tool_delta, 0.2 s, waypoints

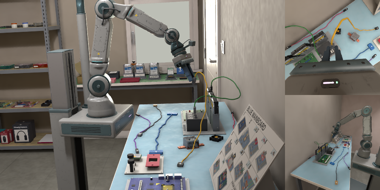R 219 302 1683, 37 89 -28, -58 -1 -82, 15. Base. Camera 571, -1 22 98, 100 5 0

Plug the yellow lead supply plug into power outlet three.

R470497547514517478485
